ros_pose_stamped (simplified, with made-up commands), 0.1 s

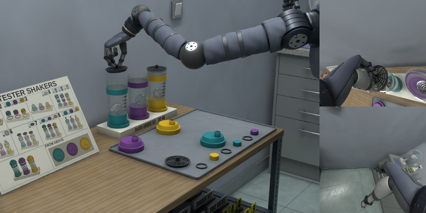R 588 -31 449, 0 0 -100, 100 0 0, 96, tips 15 -12 123, 21 106 124, 4 106 125, -13 107 122, -28 104 102. L 466 754 280, -1 0 -100, -34 -94 0, 4, tips 15 -35 124, 23 -54 125, 6 -54 126, -10 -43 56, -22 -42 51. Base. Camera -1439 1007 738, 93 -21 -31, -22 -98 0
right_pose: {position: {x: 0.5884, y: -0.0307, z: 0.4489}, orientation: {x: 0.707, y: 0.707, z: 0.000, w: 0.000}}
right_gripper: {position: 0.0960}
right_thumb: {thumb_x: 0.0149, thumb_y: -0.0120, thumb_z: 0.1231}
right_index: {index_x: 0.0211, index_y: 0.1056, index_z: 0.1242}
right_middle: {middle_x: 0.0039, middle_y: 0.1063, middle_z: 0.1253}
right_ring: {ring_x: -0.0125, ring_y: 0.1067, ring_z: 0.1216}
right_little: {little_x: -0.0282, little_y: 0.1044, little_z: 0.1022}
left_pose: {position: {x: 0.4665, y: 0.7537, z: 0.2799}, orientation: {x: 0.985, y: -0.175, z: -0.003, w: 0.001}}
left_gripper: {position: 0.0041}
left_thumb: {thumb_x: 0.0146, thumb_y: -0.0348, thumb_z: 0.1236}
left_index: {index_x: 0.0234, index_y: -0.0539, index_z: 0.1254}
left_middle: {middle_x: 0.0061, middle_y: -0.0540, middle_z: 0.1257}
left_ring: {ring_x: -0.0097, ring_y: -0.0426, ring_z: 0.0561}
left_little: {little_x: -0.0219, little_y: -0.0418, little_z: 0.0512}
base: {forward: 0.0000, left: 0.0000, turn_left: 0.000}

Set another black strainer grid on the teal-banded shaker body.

right_pose: {position: {x: 0.5886, y: -0.0308, z: 0.4489}, orientation: {x: 0.707, y: 0.707, z: 0.000, w: 0.000}}
left_pose: {position: {x: 0.4667, y: 0.7539, z: 0.2786}, orientation: {x: 0.985, y: -0.175, z: -0.003, w: 0.002}}
left_gripper: {position: 0.0000}
left_thumb: {thumb_x: 0.0141, thumb_y: -0.0444, thumb_z: 0.1206}
left_index: {index_x: 0.0223, index_y: -0.0491, index_z: 0.1238}
left_middle: {middle_x: 0.0062, middle_y: -0.0479, middle_z: 0.1233}
left_ring: {ring_x: -0.0099, ring_y: -0.0421, ring_z: 0.0566}
left_little: {little_x: -0.0213, little_y: -0.0410, little_z: 0.0519}
base: {forward: 0.0001, left: 0.0000, turn_left: 0.000}
